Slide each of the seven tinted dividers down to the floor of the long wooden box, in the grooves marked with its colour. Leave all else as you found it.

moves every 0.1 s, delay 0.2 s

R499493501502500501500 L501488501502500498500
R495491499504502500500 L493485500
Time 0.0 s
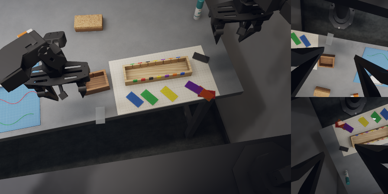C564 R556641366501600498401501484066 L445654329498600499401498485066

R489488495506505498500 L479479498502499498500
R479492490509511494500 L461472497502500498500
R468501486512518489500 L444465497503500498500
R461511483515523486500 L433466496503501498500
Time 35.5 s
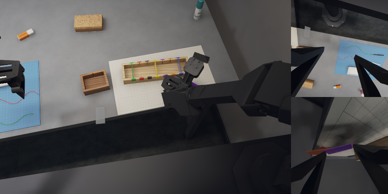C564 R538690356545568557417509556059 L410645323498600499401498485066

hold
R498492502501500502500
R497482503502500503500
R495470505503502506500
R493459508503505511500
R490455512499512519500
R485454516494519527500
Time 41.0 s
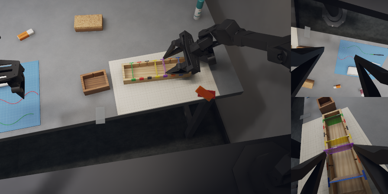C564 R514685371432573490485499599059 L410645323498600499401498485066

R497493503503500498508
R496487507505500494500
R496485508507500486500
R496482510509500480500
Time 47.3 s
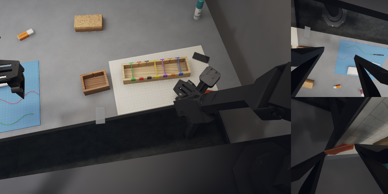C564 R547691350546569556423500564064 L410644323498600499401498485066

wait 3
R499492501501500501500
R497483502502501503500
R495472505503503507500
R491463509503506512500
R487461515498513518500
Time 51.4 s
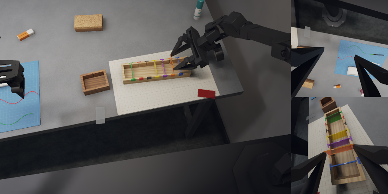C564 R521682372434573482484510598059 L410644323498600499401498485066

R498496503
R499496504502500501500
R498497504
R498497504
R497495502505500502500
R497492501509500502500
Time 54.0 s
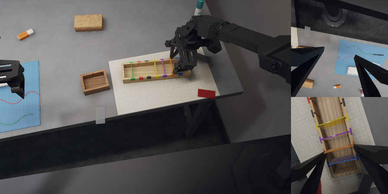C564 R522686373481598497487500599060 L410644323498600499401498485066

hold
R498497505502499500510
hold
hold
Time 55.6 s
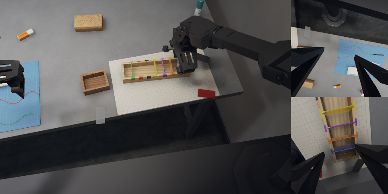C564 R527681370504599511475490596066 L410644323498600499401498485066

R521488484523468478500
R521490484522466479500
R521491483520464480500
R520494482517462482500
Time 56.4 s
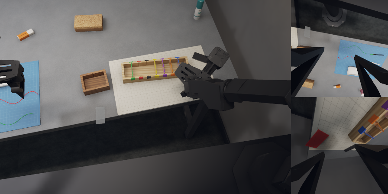C564 R542680357522575562414485549066 L410644323498600499401498485066

R515515483500477489500
R507511491500485492500
R501505498
R498501502501497499500
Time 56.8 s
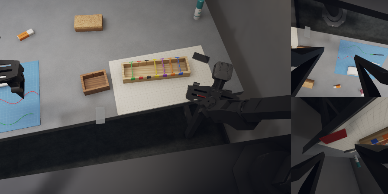C564 R548684350510570571401498517066 L410644323498600499401498485066

hold
hold
hold
R500503501
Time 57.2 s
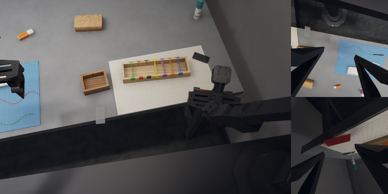C564 R548686349508569572400501509066 L410644323498600499401498485066

R501508500500501500500
R501510500
R501509500
R501505500
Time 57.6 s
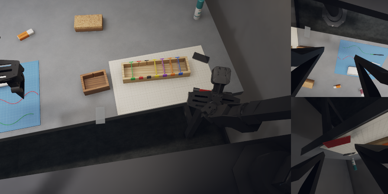C564 R548688349508570571401501510066 L410644323498600499401498485066

R500502500
hold
R500500501
hold
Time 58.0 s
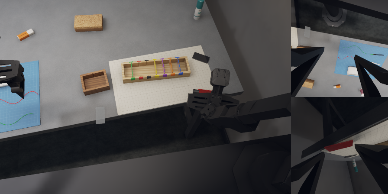C564 R549690349508570571401501511066 L410644323498600499401498485066

hold
R499500500
R499501500500500501500
hold
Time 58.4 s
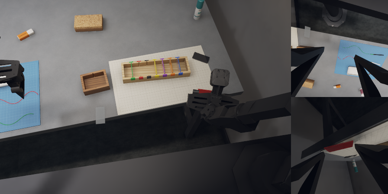C564 R548690349508570571401501510066 L410644323498600499401498485066

R499501501
R499503501
R500504501
R500503501501500500500
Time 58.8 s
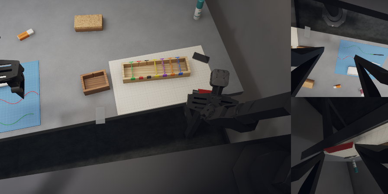C564 R548691349508570571401501510066 L410644323498600499401498485066

R500502501501500500485
hold
hold
hold
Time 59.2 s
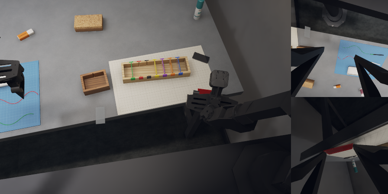C564 R548691349507569572400500510059 L410644323498600499401498485066

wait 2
R499493501500500501500
R496483503502500502500
R491472506504501506500
R485464510507504510500
R476465513504511513500
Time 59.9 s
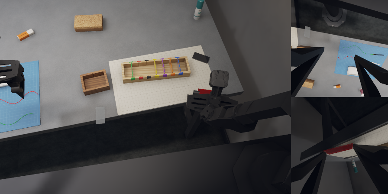C564 R548691349507570571400501510059 L410644323498600499401498485066

R468470516501518514500
R464475517495524516500
R463479517491527518500
R463484515487529519500
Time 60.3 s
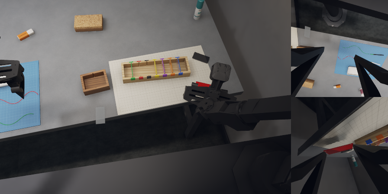C564 R544682352508568573402491519059 L410644323498600499401498485066

R463488515484529521500
R464490515481528522500
R465492515479527524500
R464491515478525525500
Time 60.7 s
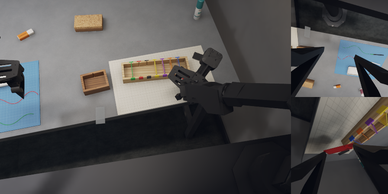C564 R533678356515579560415479548059 L410644323498600499401498485066

R463491515477524527500
R462490515477522528500
R462491515476520529500
R462491515476518530500
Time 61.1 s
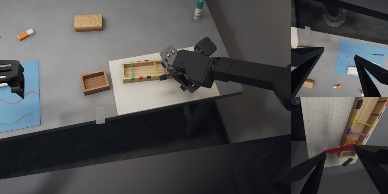C564 R522677360507593535438476575059 L410644323498600499401498485066

R462491516477516531500
R462491516478515532500
R462491516478514533500
R463492516479513533500
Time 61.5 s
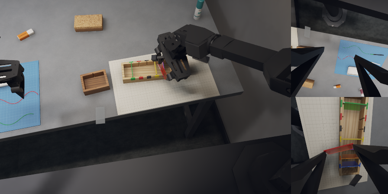C564 R512677363482598509461484591059 L410644323498600499401498485066

R464493517480512532500
R467495518484511528500
R472496516488509523500
R479496513493506515500
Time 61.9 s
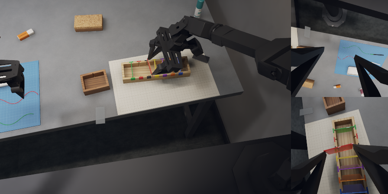C564 R500678367447584489478499598059 L410644323498600499401498485066

R486496509496503509500
hold
R495492506501501503500
hold
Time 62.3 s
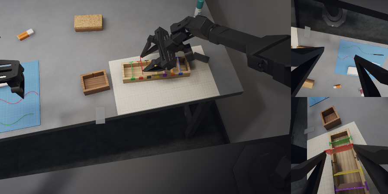C564 R494680369435575485484506598059 L410644323498600499401498485066

hold
R497493505501502502500
R497495504500503502500
R497497503
R498499502
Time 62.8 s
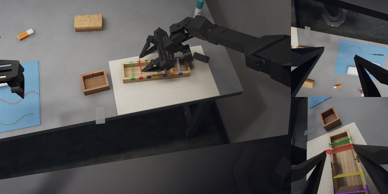C564 R494680369434574484484507599059 L410644323498600499401498485066

R498499501
R498498501500500502500
R498497501
R497497501
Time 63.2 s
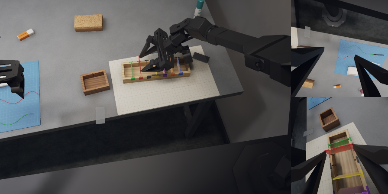C564 R493681370434573485486508599059 L410644323498600499401498485066

hold
hold
hold
hold
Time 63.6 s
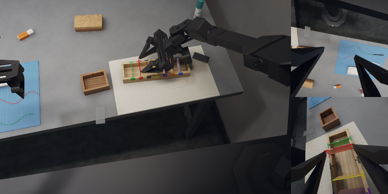C564 R493682369433573484486509599059 L410644323498600499401498485066

R498491504503500502500
R499489505504500502500
R498492505
R498496503
R497493501505500502500
R497491499508500503500
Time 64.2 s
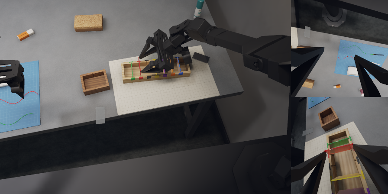C564 R493682370433573485486507599059 L410644323498600499401498485066

R497489498509500503500
R497486499510500503500
hold
hold
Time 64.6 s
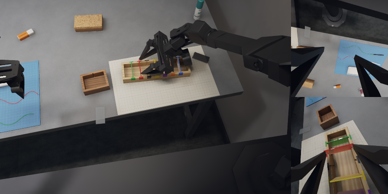C564 R493684369433573488486503599059 L410644323498600499401498485066

hold
R497491501502499502508
R498497501502499501500
R496492504504500498500
